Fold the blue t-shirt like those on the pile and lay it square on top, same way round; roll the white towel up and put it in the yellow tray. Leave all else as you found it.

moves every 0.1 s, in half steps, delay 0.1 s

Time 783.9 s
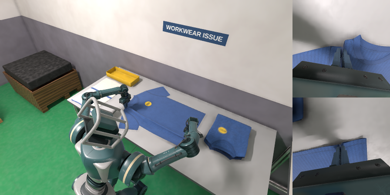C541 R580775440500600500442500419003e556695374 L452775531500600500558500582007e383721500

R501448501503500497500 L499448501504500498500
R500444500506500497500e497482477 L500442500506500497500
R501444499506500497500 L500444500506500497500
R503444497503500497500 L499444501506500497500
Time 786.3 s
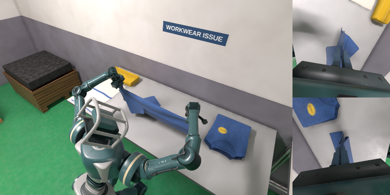C541 R577719435520594527445534423003e547677349 L449719526520594527554466577007e373702494

hold
hold
hold
hold
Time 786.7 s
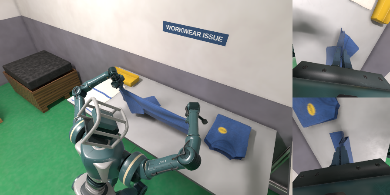C541 R577719435520594527445534423003e547677349 L449719526520594527554466577007e373702494

hold
hold
R493476490507500496500 L493476490507500496500
R487452479511500491500 L485452478513500493500
R481440474513500490500 L480442472514500491500
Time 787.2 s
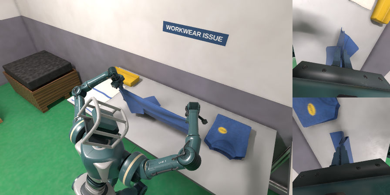C541 R577717435521593529446536424003e547677347 L448717526521593529554464576007e372701494

R482444475511500491500 L482444475511500491500
R482446475513500493500 L484446476511500491500
R482446475514500491500 L482444475513500493500
R482444475513500490500 L481444474513500493500
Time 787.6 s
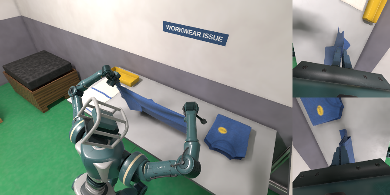C541 R573705429527589538449546428003e544676338 L444705520527589538551454572007e367698491

R481444476511500491500 L482446475511500491500
R481444476511500491500e494506472 L482446475513500490500
R482444475513500490500 L482444475514500491500
R482444475514500491500 L482444475513500493500
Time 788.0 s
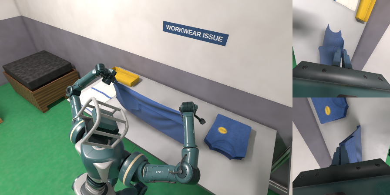C541 R568693424533583546452556433003e542677331 L440693515533582546548443567006e364696489

R482444475513500493500 L482444475511500491500e488478483
R481446474513500490500 L482446472513500490500e478474476
R478448471513500490500 L480448469514500491495e477478478
R477448469514500491500 L477450469514500491500e483482481
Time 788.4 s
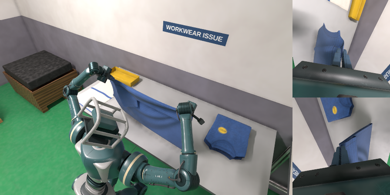C541 R564681418538575554457566439003e540678325 L437681509538575554543434562006e361691485

R478450471514500491500 L477450469513500490500
R480450469513500490500 L478450471513500490500
R478448468513500490500 L480448469514500491500
R478448468514500491500 L478448468514500491500
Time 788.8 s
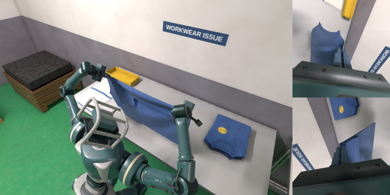C541 R559668410544566562462575446003e537679318 L431668501544566561538424553005e357687481

R478448468515500490500 L477448469514500491500
R478448471514500488500 L477448469515498490500
R478452471513502490500 L478452468513498490500
R480466469510502493500 L480468469510500493500
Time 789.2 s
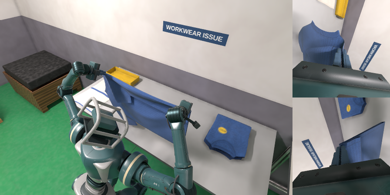C541 R554657404548555568468583455003e534680314 L426657494548555568532417545004e356684478

R480482469507500496500 L480484472507500496500
R480490472506500497500 L480490472507500496500
R480492472504500496500 L480492472506500497500
R478492471504500496500 L478492471506500497500
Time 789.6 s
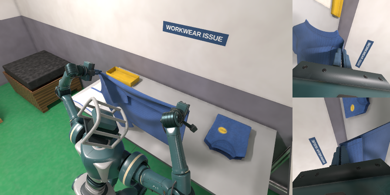C541 R549653397550550571471587459003e533682311 L422653488550550571529413540004e354683476

R481492471507500496500 L480492472504500496500
R481492471507500496500e505516491 L480492472504500496500
R480490469504500496500 L480490469506500497500
R480492472504500496500 L480490469507500496500
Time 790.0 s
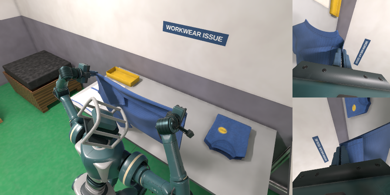C541 R545651391552546572474589463003e533685309 L418651482551546572527411538004e352683475

R481492474506500497500 L481492474e486498486
R488494483 L487496485503500497500
hold
hold
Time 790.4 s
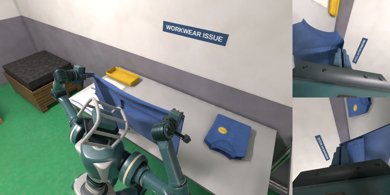C541 R542650386552542574475591466003e533687307 L414650477552543574524410535004e350683472

hold
hold
hold
R500520500499500501500 L500520500497500503500
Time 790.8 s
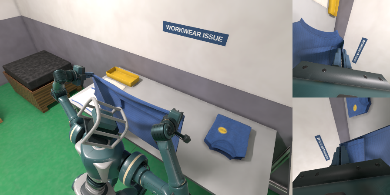C541 R542650386552543574475590465003e533687307 L414650477553542574524409535004e350683472

R500542500494500503500 L500542500496500504500
R501550499494500503500 L500550500496500504500
R499550499493500504500 L500548500493500504500
R499550499493500504500 L500548497493500504500
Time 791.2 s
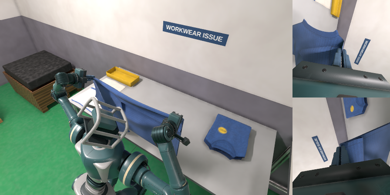C541 R542657386552545573474589463003e535691306 L414657477551545573527411537004e348686474

R500548500493500504500 L500548500493500504500
R504536504496500504500 L503536506494500503500
R509526511496500504500 L509524511497500503500
R512520514 L512520514497500503500
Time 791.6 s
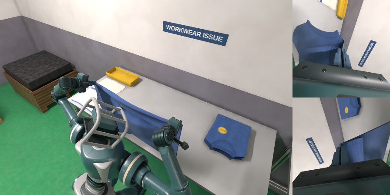C541 R542667387550550570471586459003e538696306 L414667477550551570529414541004e346691475

R512520514496500502500 L510520515496500502500
R516522521494500503500 L515522522494500503500
R522524532493500504500 L522524532494500506500
R526526536493500504500 L525526538493500507500
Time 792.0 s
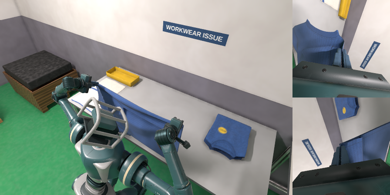C541 R545672391548555568468584455003e540697308 L418672482549555568531416545004e346694477

R525526535494500506500 L525526535492500506500
R523532533493500507500 L525532535493500504500e502510507
R525540535492500506500 L525540535492500506500e500512506
R526544536492500506500 L523544536492500506500
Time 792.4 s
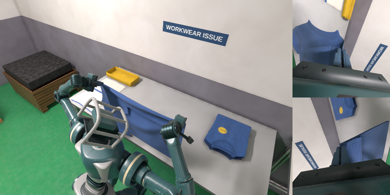C541 R550678398546560565465580451003e541695310 L423678489546560565535420549004e347695479

R526544536490500507500 L525542538492500506500
R525542535490500507500 L525542535490500507500
R525544535492500506500e510492518 L525542535490500507500
R525544535492500506500e512494520 L525542535490500507500
